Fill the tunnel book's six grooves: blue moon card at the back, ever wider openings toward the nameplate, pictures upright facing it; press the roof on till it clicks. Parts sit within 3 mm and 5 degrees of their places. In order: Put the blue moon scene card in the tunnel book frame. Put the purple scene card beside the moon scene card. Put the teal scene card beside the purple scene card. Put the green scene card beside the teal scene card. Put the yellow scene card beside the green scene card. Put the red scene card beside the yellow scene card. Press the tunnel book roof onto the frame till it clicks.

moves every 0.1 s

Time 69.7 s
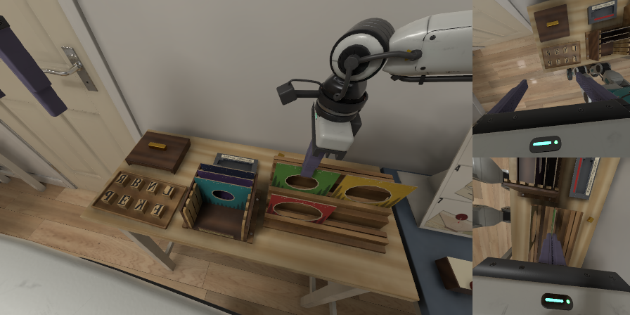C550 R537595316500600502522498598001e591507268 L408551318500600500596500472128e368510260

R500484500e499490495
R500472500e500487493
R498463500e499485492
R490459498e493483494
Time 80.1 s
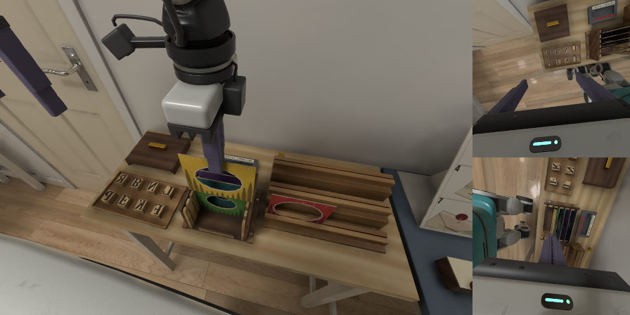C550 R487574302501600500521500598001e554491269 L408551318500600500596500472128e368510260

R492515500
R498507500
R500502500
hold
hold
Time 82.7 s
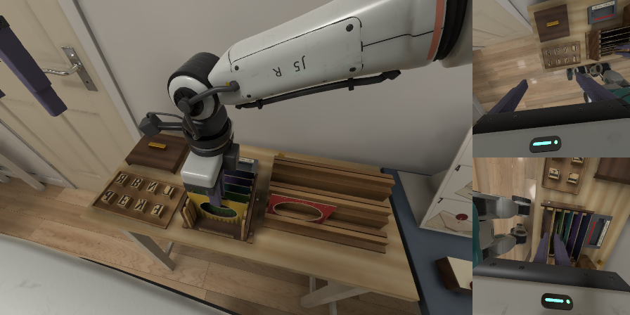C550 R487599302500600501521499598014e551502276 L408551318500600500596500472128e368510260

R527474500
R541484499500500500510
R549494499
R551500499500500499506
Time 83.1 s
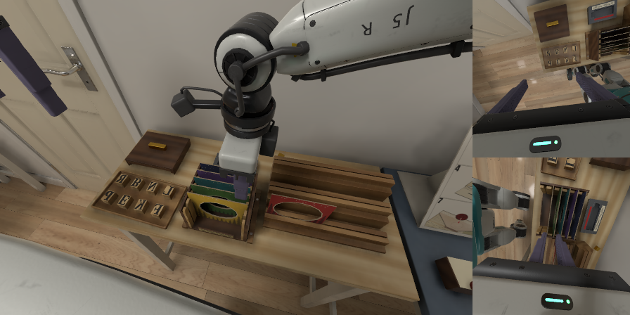C550 R503591302499600501522499598024e567496271 L408551318500600500596500472128e368510260

R551505499e539496486
R550508498e537499485
R546509499e534502487
R540510499
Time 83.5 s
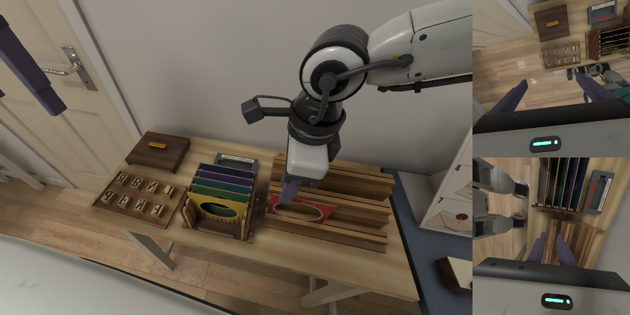C550 R525594302500600502522498598030e584496265 L408551318500600500596500472128e368510260

R528508499
R517505500
R508502500
hold
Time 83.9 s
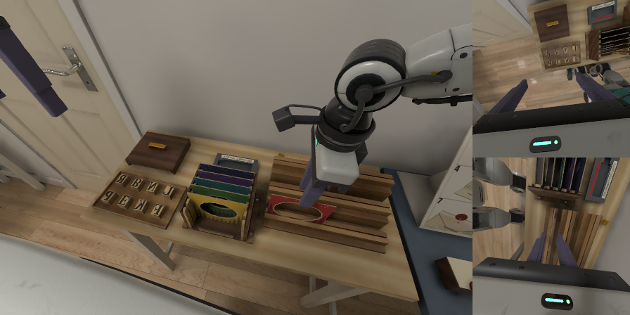C550 R534597302500600501522499598030e590498262 L408551318500600500596500472128e368510260

R500500500
hold
R500501500
R500505500
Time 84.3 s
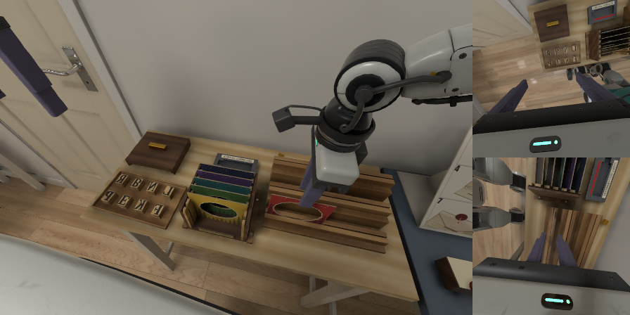C550 R534597302500600501522499598030e590498263 L408551318500600500596500472128e368510260

R499511500
R499516501
R500519500
R500515500
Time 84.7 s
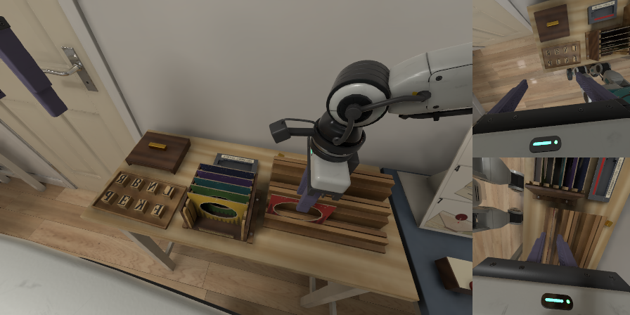C550 R534604302500600501522499598030e589501265 L408552318500600500596500472128e368510260

R500509500
hold
R500501500
R500500500501500500470
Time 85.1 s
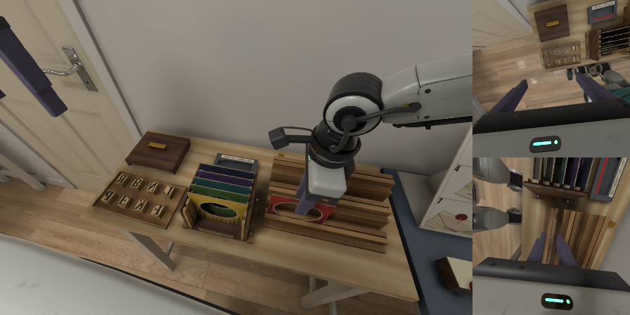C550 R534606302500600501522499598030e589502266 L408551318500600500596500472128e368510260

hold
hold
hold
hold
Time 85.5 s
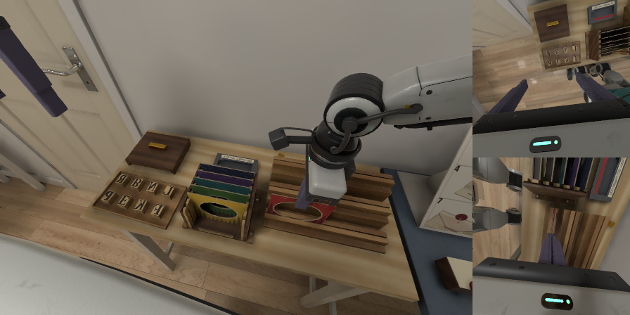C550 R534606302500600502522498598001e589502266 L408551318500600500596500472128e368510260

hold
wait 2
R500492500
R500483500
R500469500e502485488
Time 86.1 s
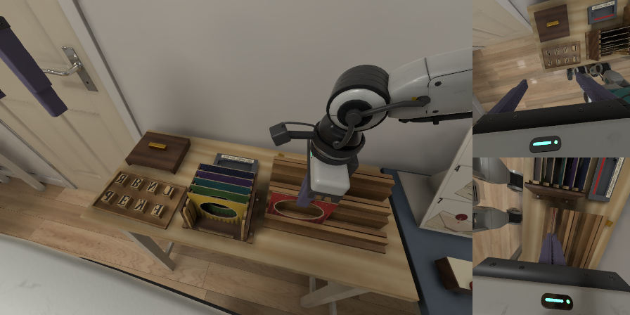C550 R534602302500600502522498598001e590500264 L408551318500600500596500472128e368510260

R499457500e501481485
R494451499499500500500e500482486
R489452499e495483489
R481455498e488483493
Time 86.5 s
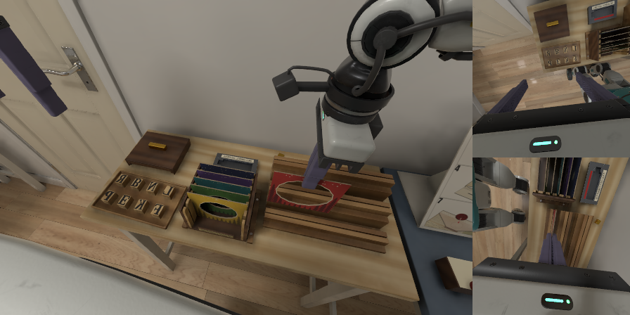C550 R531582301500600502522498598001e589492258 L408551318500600500596500472128e368510260

R473459497e481484498
R464467497e473486503
R457476497e467489507
R453486496e463493509
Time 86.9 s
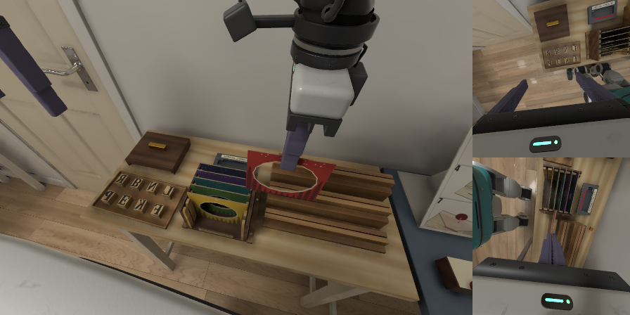C550 R516567300501600501522499598001e578486259 L408551318500600500596500472128e368510260

R451495495499500501500e461497511
R450504496e460501512
R452512496
R459520496
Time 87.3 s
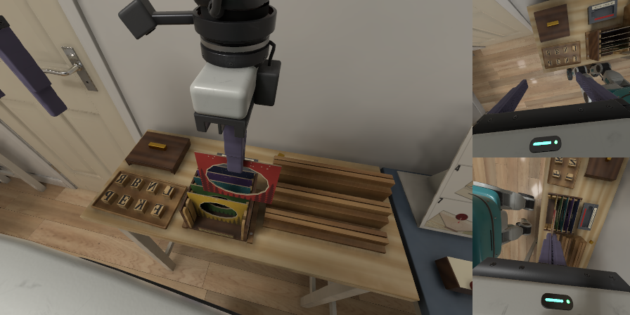C550 R494568298500600500522500598001e560486264 L408551318500600500596500472128e368510260

R467523497
R481520499
R492514500
R498507500
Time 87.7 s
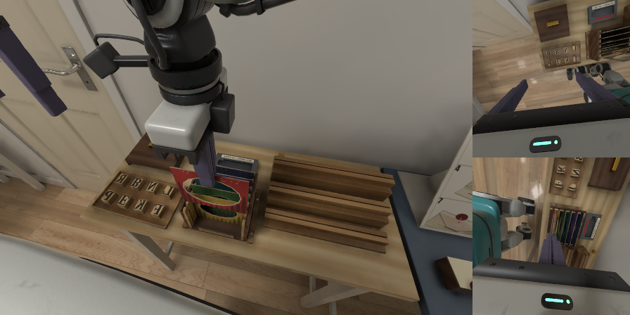C550 R485576297500600500522500598001e551489267 L408551318500600500596500472128e368510260

R499503500
hold
hold
R500504500
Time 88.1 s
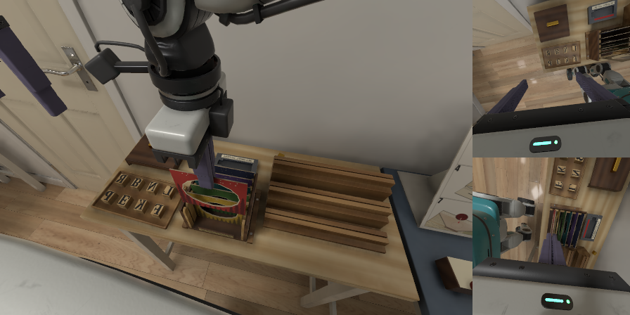C550 R484577297500600501522500598001e551490268 L408551318500600500596500472128e368510260

R500509501
R500513501
R500517500
R500524500
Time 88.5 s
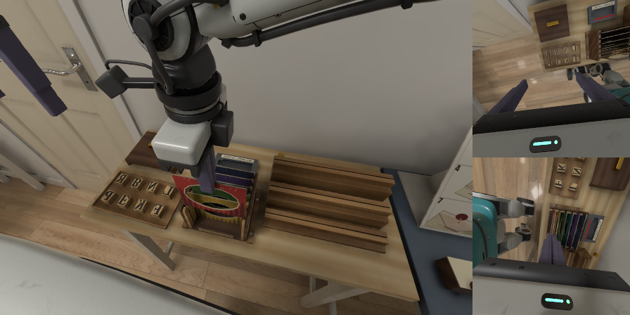C550 R484582297500600500522500598001e550492269 L408551318500600500596500472128e368510260

R500530500
R499534500e497517511
R499536500e497521513
R500532500e497518510
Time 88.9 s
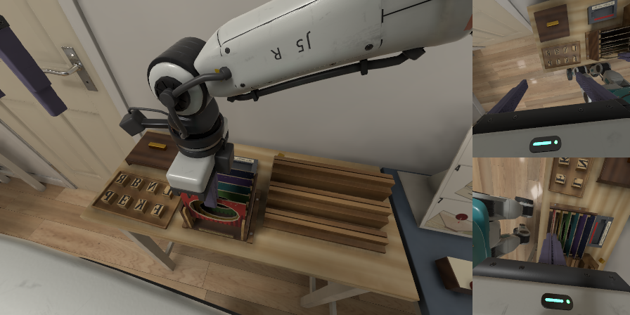C550 R484597297500600500522500598001e549499274 L408551318500600500596500472128e368510260

R500525500e498516509
R499517500e501515508
R499510500500500500513e502512506
R499505501
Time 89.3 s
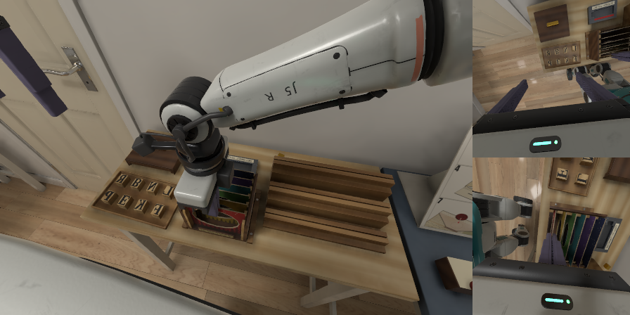C550 R484606297500600500521500598001e549506277 L408551318500600500596500472128e368510260

hold
R500501500
hold
hold
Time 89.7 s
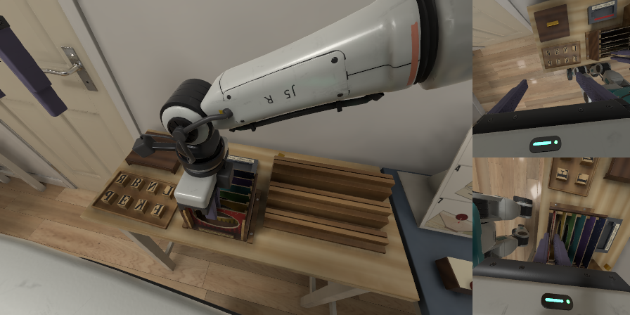C550 R484606297500600500521500598014e549506277 L408551318500600500596500472128e368510260

hold
hold
R500492500 L502507504500495500495
R501483500 L505514509500490500487
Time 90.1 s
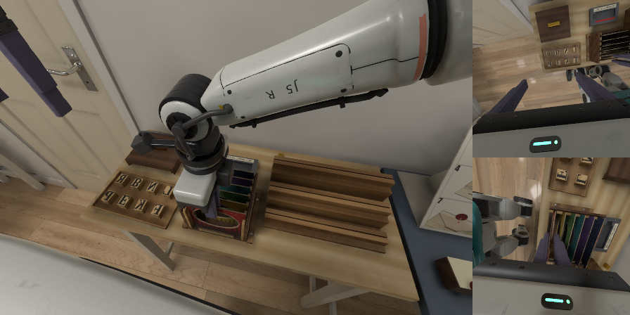C550 R484604297500600500522500598014e549505277 L409553320500600500597500477128e368510261

R503471500 L507519513500485500500
R507462500 L508522515500482500483
R517460498 L508523515500482500500
R528463496 L508523516501482500492
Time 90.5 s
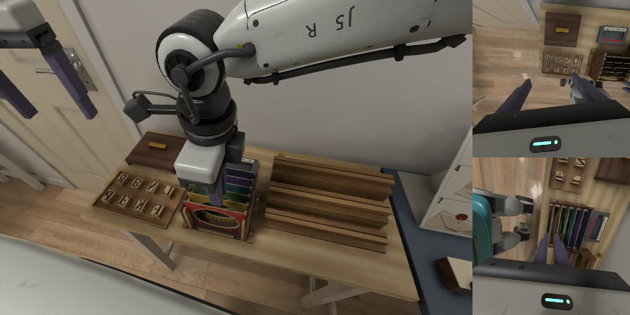C550 R490587296500600501522499598014e556498274 L412563326500600499600500504099e371507264

R537469495 L508523517501481500500
R543476494 L508523516501481499492
R546483494e541489481 L508524516501482499500
R547487494 L508524516500482500492
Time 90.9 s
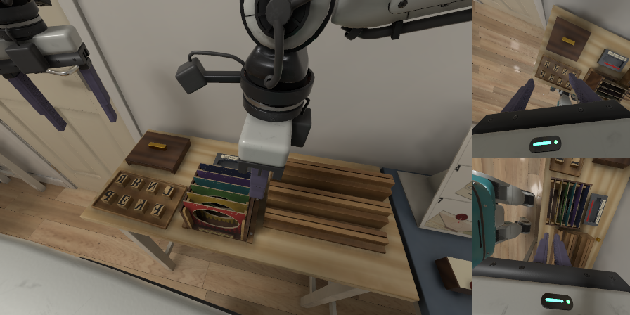C550 R509577294499600501521499598014e574492266 L416574333500600500595500532083e375504270

R548490493 L509523516500481500500
R550493493 L509523516501481500492
R550495494 L508523516501482500500
R549496494e536504474 L508523516501482499492
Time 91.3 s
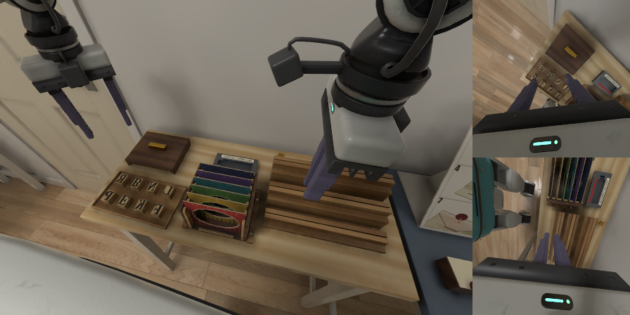C550 R531574291499600501521500598014e593493256 L419585341499600499581501558067e381501278

R545498494e531504474 L508523516501482499500
R539499495 L508524516501482500492
R528499497 L508524517501481500500
R517500498 L508524516500481500492
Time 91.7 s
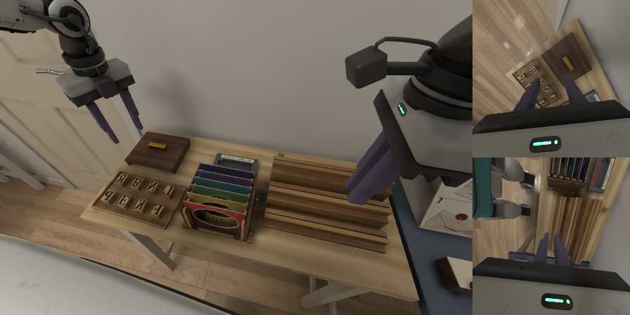C550 R546574290499600500521500598014e606495246 L423595348500600499561501579051e387500286

R507500499 L508523516500482500500
L508523516501482500500
L508524516501482500500
R500500500 L508524516501482499500
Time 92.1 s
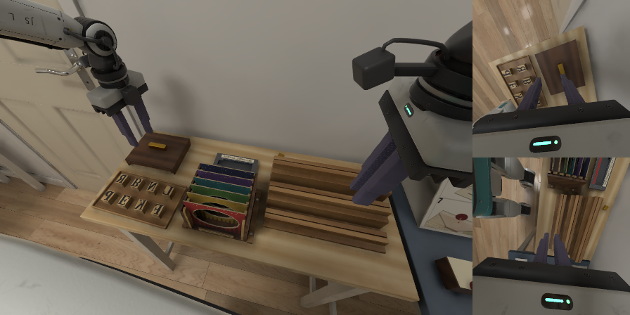C550 R547574289500600500521500598014e607496245 L427606355499600499536501593051e396503296

L508524517501485499500
L509524516501488500500
L507520513501493500500
L505513510
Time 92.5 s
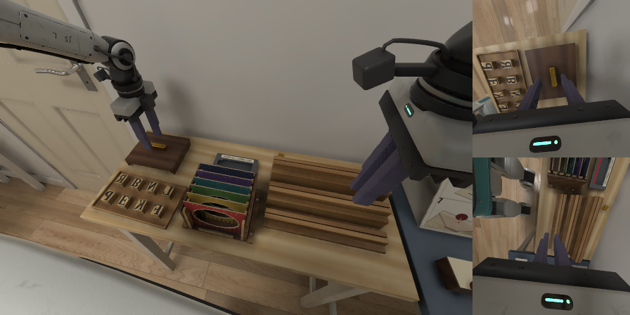C550 R547574289500600500521500598014e607496245 L430616361500600500522500598051e403508303

L502506505
hold
L500500500
hold
L500501500
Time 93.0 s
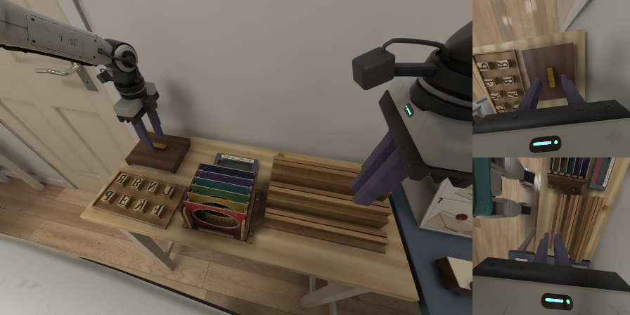C550 R547574289500600500521500598014e607496245 L430617362500600500522500598051e404509304

L500505500
L500509500
L500514501
L500516501
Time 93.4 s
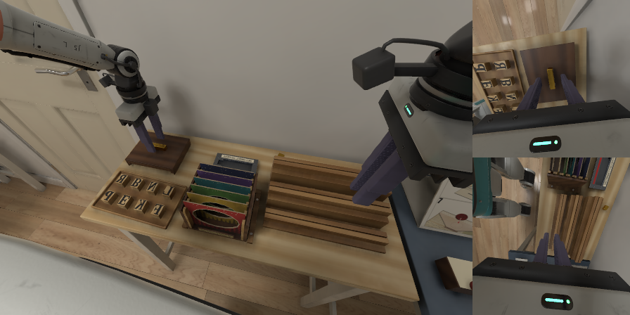C550 R547574289500600500521500598014e607496245 L430621362500600500522500598051e405511306

L500512500
L500507500
hold
L500501500
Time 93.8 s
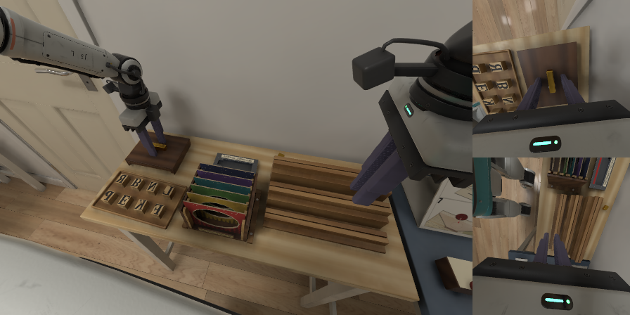C550 R547574289500600500521500598014e607496245 L430624362500600500522500598051e405513307

L500500500500500500460
L500500500500500500460
L500500500500500500460
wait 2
L500500500500500500466
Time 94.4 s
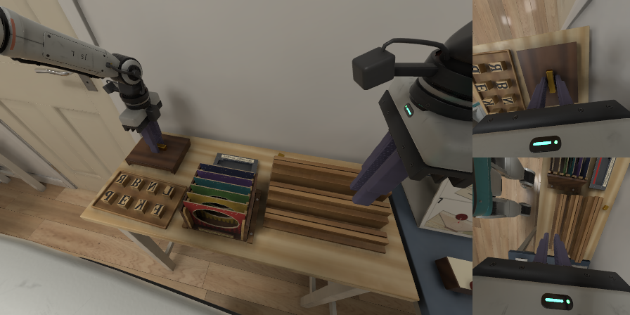C550 R547574289500600500521500598014e607496245 L430624362500600500522500598016e405513307

hold
hold
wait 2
L500492500
L501481499
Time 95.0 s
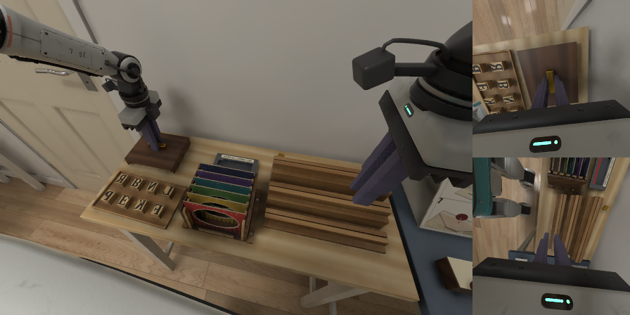C550 R547574289500600500521500598014e607496245 L430622362500600500522500598015e405512306

L503466497
L505454495
L512451489
L519454482e493480484
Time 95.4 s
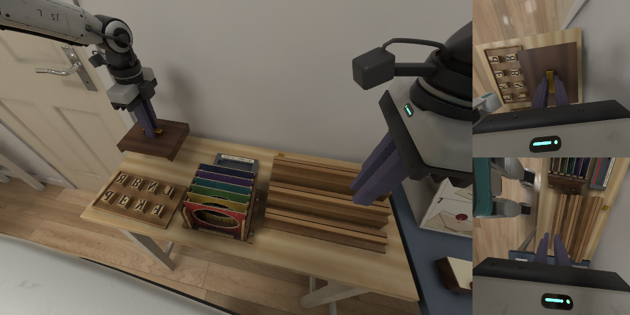C550 R547574289500600500521500598014e607496245 L435603359500600501522499598015e403502300

L526460476e490488486
L530467472e493489488
L533473469e497490491
L536478466e499494495
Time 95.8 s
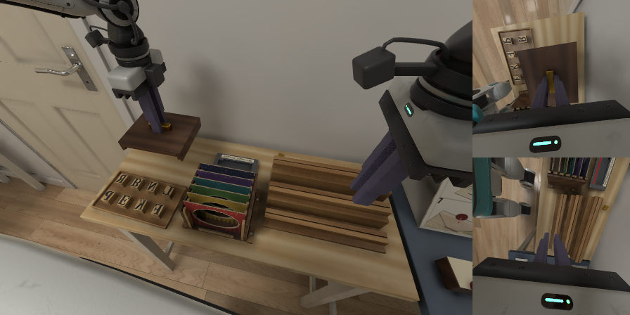C550 R547574289500600500521500598014e607496245 L448589346500600501522499598015e400497294

L538484465e501498499
L539488465e506496501
L539492463e510498505
L540496463e512501508
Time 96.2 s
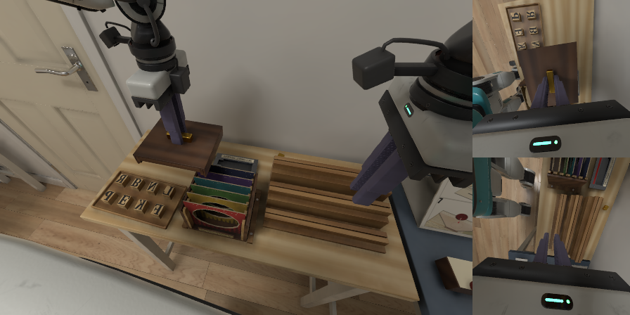C550 R547574289500600500521500598014e607496245 L466584330499600501522499598015e402495295

L540501463e517501511
L539505464e521501513
L537509466e523503514
L532512470e524504513
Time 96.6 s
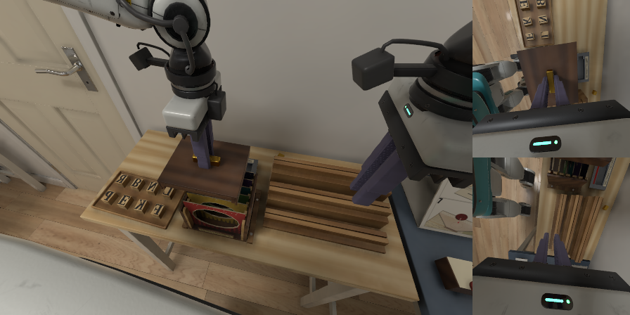C550 R547574289500600500521500598014e607496245 L482587315499600501522499598015e411495300

L523511479e517509512
L514508488e507514511
L506504495e502511507
hold
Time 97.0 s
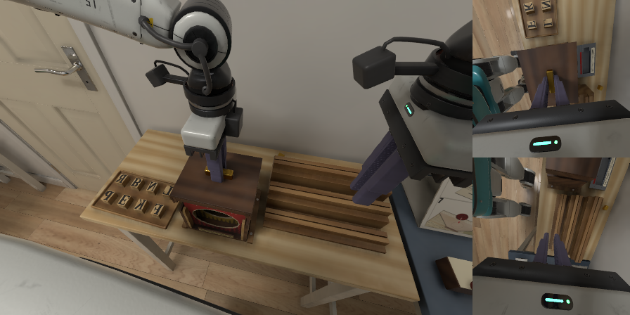C550 R547574289500600500521500598014e607496245 L488589310500600500522500598015e416499304

hold
hold
L500506501
L500512500500499499500
L500515500
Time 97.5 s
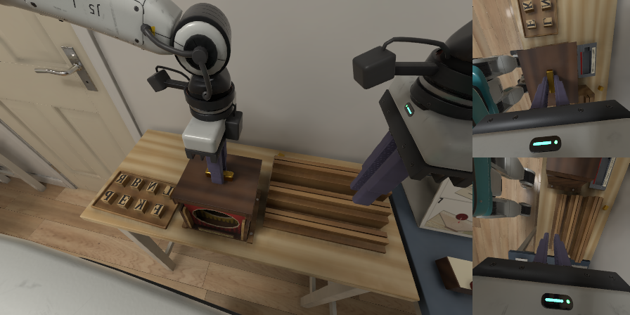C550 R547574289500600500521500598014e607496245 L488592310500600500521500598015e416500305

L500516500e501509506
L499514500e501510506
L498515500e499511505
L497516501e497511504
